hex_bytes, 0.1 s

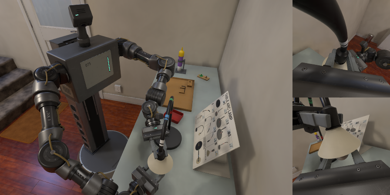R 64 684 387, 70 0 72, 72 0 -70, 54. L 61 598 384, 21 32 -93, -98 3 -21, 32. Base. Camera 863, 0 62 79, 100 0 0

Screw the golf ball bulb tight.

80280080067A7FF7FF832800800800800800800FF3800800800
